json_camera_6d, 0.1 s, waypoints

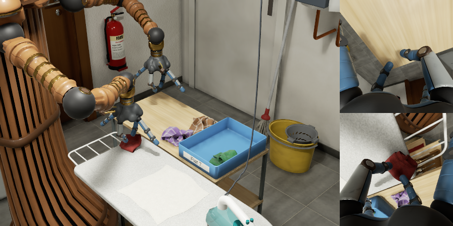R -182 103 2120, 1 84 55, 50 -48 72, 35, tips 0 -27 179, 146 0 158, 0 27 179, -144 0 159. L -62 -135 2443, 2 85 52, -50 46 -74, 34, tips 0 27 179, 146 0 157, 0 -27 179, -146 0 158. Base. Camera 2124, -2 -86 -52
{"right": {"position": [-0.182, 0.103, 2.120], "rotation": [-0.864, -0.269, 0.426, 0.504, -0.477, 0.720], "gripper": 0.035, "thumb": [0.000, -0.027, 0.179], "index": [0.146, 0.000, 0.158], "middle": [0.000, 0.027, 0.179], "ring": [-0.144, 0.000, 0.159]}, "left": {"position": [-0.062, -0.135, 2.443], "rotation": [0.868, 0.242, -0.434, -0.496, 0.459, -0.737], "gripper": 0.034, "thumb": [0.000, 0.027, 0.179], "index": [0.146, 0.000, 0.157], "middle": [0.000, -0.027, 0.179], "ring": [-0.146, 0.000, 0.158]}, "base": [0.000, 0.000, 0.000]}

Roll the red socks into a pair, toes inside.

{"right": {"position": [-0.186, 0.105, 2.113], "rotation": [-0.842, -0.289, 0.456, 0.539, -0.507, 0.673], "gripper": 0.035, "thumb": [0.000, -0.027, 0.179], "index": [0.146, 0.000, 0.158], "middle": [0.000, 0.027, 0.179], "ring": [-0.146, 0.000, 0.158]}, "left": {"position": [-0.062, -0.135, 2.442], "rotation": [0.871, 0.237, -0.431, -0.491, 0.470, -0.733], "gripper": 0.034, "thumb": [0.000, 0.027, 0.179], "index": [0.146, 0.000, 0.157], "middle": [0.000, -0.027, 0.179], "ring": [-0.146, 0.000, 0.157]}, "base": [0.000, 0.000, 0.000]}
